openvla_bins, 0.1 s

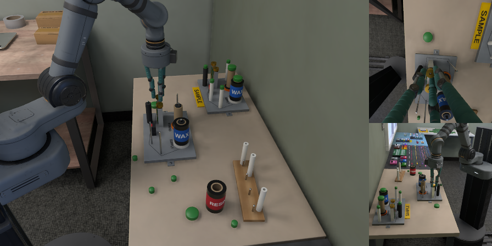R -98 -106 1092, 0 78 62, 59 -50 63, 24. Base. Camera 718, 0 -78 -62

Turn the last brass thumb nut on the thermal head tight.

128 128 128 128 160 154 27 128 128 128
